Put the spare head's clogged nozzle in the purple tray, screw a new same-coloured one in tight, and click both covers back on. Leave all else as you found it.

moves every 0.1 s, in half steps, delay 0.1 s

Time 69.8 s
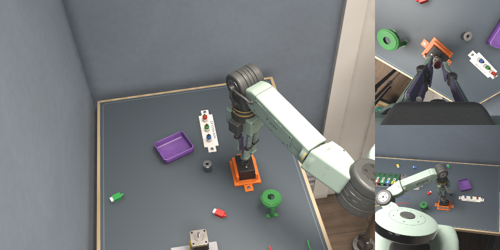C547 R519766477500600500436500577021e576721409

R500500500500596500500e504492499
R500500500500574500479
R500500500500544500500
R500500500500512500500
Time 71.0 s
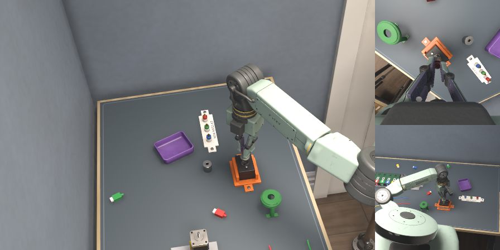C547 R519766477500600500414500551012e579713410

R500500498500392500500e502494502
R500500498500392500500e500502500
R500500500500392500500
R502500500500392500500e498506498
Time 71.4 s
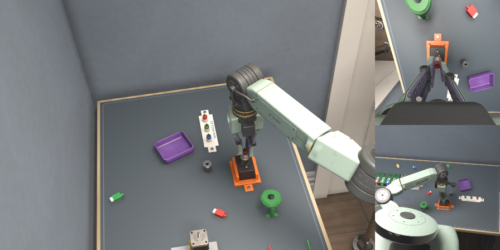C547 R519766477500600500401500486012e579712410

R502500500500392500500
R502500498500394500500e498506498
R502500500500394500500e500506498
R502500500500394500500e500500500
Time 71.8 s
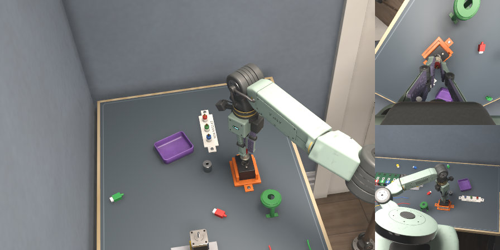C547 R519766477500600500439500421012e579711410

R502498500500394500500e500502500
R502498500500390500500
R502498500500392500500e500504498
R502498500500392500500e502500498
